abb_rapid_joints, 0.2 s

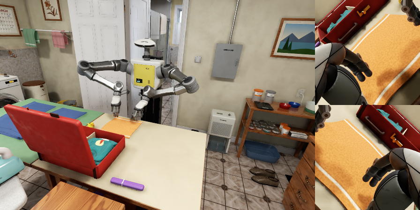R joints 83 52 -110 139 21 -71 111, 503 -75 870, 3 1 -100, 97 26 3, 53, tips 13 16 134, 25 86 136, 7 85 135, -11 43 71. L joints 74 59 -103 142 19 -73 104, 497 113 869, 3 -1 -100, -97 23 -4, 54, tips 13 -16 134, 25 -86 136, 7 -86 135, -11 -44 72. Torso joints 682. Base. Camera 1567 610 1497, -87 -28 -40, -32 95 4
T_ROB_R: MoveAbsJ [83.4,52.1,-110.3,138.8,20.8,-71.3,111.2], vmax, fine, tool0;
T_ROB_R: g_MoveTo 53.2;
T_ROB_R: Set_thumb [12.9,16.1,134.2];
T_ROB_R: Set_index [25.4,85.6,135.6];
T_ROB_R: Set_middle [6.9,85.4,135.4];
T_ROB_R: Set_ring [-11.1,43.4,71.4];
T_ROB_L: MoveAbsJ [74.4,58.7,-103.4,141.5,18.8,-73.4,104.1], vmax, fine, tool0;
T_ROB_L: g_MoveTo 53.5;
T_ROB_L: Set_thumb [12.9,-16.2,134.2];
T_ROB_L: Set_index [25.1,-86.2,135.5];
T_ROB_L: Set_middle [6.7,-85.8,135.1];
T_ROB_L: Set_ring [-10.7,-43.6,71.5];
Set_torso [682.3];
Set_base [0.0,0.0,0.0];

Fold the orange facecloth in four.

T_ROB_R: MoveAbsJ [82.6,50.9,-110.8,138.2,20.1,-72.7,113.0], vmax, fine, tool0;
T_ROB_R: g_MoveTo 53.4;
T_ROB_R: Set_thumb [12.8,16.3,134.2];
T_ROB_R: Set_index [25.4,85.9,135.6];
T_ROB_R: Set_middle [7.0,85.1,135.4];
T_ROB_R: Set_ring [-11.2,43.5,71.4];
T_ROB_L: MoveAbsJ [73.2,57.9,-103.5,140.7,17.9,-74.4,105.3], vmax, fine, tool0;
T_ROB_L: g_MoveTo 53.7;
T_ROB_L: Set_thumb [12.7,-16.1,134.2];
T_ROB_L: Set_index [25.2,-86.3,135.2];
T_ROB_L: Set_middle [6.7,-85.6,135.3];
T_ROB_L: Set_ring [-10.7,-42.8,71.6];
Set_torso [680.0];
Set_base [-0.1,0.1,0.0];
